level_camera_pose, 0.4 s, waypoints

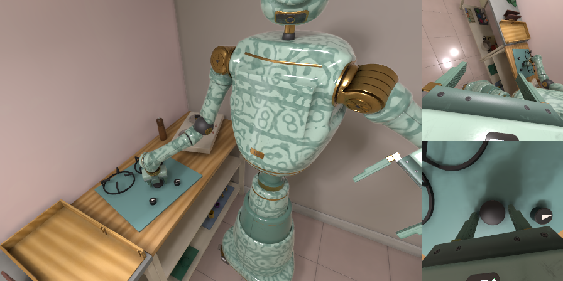R -321 815 780, -8 96 27, 96 0 27, 66. L 322 379 280, -74 67 -1, -39 -41 82, 110. Base. Camera 842, -3 58 81, 100 6 0
R420704445492596527596500527066 L581595320426567499461459582110 B500500500

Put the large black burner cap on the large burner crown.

R420704445492596527596500527026
